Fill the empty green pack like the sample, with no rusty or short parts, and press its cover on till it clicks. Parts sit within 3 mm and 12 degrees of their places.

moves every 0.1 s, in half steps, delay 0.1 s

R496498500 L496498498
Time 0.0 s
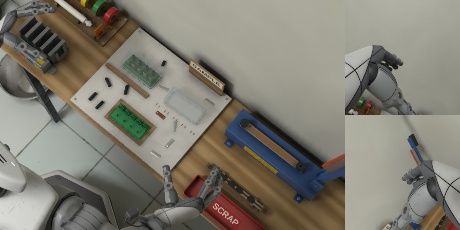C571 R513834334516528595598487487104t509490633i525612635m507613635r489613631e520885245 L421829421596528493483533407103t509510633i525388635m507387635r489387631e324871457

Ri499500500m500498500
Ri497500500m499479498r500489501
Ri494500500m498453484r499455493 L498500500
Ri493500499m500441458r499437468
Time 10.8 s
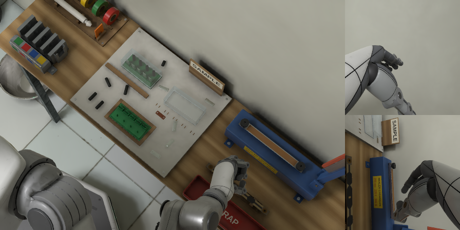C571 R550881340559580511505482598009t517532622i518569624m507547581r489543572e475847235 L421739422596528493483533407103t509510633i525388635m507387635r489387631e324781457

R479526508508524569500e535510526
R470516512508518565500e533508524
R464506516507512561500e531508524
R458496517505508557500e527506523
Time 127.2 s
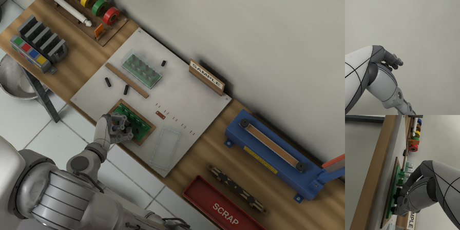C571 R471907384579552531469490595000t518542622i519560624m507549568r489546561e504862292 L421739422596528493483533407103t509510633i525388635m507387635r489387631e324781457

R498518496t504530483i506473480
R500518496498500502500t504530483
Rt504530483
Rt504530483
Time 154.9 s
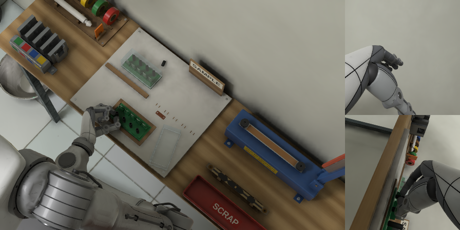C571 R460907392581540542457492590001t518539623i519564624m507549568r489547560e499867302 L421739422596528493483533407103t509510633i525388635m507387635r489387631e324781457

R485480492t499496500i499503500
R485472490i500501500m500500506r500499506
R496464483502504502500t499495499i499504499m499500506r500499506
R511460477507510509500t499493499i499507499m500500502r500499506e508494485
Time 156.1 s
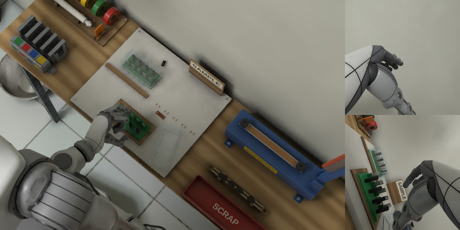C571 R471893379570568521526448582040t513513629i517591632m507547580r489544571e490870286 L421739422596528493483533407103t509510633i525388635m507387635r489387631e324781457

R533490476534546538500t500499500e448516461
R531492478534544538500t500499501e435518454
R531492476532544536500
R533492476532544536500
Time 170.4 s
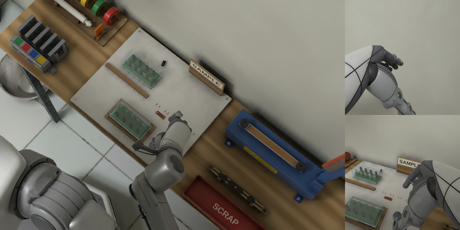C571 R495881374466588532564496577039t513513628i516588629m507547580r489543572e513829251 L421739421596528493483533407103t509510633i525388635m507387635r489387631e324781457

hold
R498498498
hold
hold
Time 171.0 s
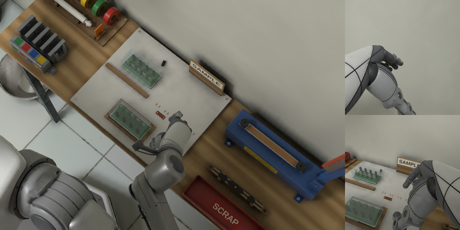C571 R495881374467589532564496577038t513513628i516588629m507547580r489543572e513829251 L421739421596528493483533407103t509510633i525388635m507387635r489387631e324781457

done
